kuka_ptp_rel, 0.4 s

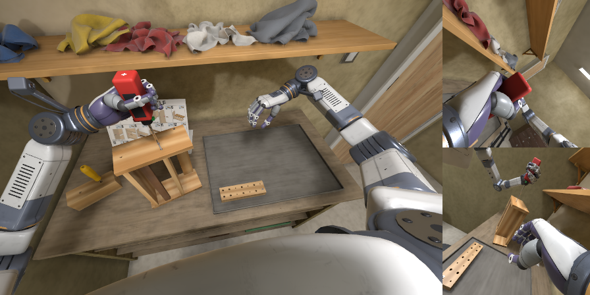R joints 51 50 -40 74 123 -94 -69, 521 -266 311, -20 39 -90, 2 92 39, 30, tips 15 24 124, 21 69 125, 4 69 126, -12 70 122, -28 72 109. L joints 33 41 -24 115 127 -44 36, 448 56 534, -48 -86 14, -87 47 -11, 0, tips 19 -41 118, 21 -54 120, 6 -43 118, -11 -42 111, -28 -60 110. Torso joints 873. Base. Head -14 52. Camera 123 -18 737, 60 -15 -79, -24 -97 0

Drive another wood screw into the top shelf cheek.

R: GRIP(30.9)
L: PTP_REL {A1 -1.52, A2 -0.46, A3 0.19, A4 -0.22, A5 -0.03, A6 -0.39, A7 -1.54}
